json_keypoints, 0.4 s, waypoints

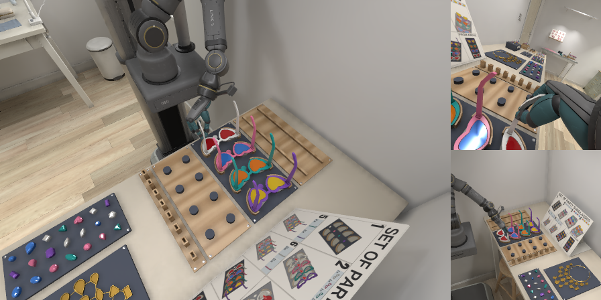R 409 -5 929, 43 -6 -90, 1 -100 7, 0, tips 14 31 104, 14 44 106, 6 37 55. Base. Camera 799 -150 1434, -50 29 -82, 52 85 -2
{"arm": {"points": [358.2, 1.8, 1037.7, 409.2, 4.9, 928.6, 409.4, -15.0, 930.0], "thumb": [13.6, 30.7, 104.0], "index": [13.8, 43.6, 105.6], "middle": [5.7, 37.3, 55.4]}, "base": [0.0, 0.0, 0.000]}

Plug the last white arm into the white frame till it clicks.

{"arm": {"points": [358.4, 1.5, 1034.8, 409.3, 4.6, 925.7, 409.5, -15.3, 927.1], "thumb": [14.7, 36.6, 102.2], "index": [14.9, 37.3, 103.5], "middle": [5.7, 37.4, 55.3]}}
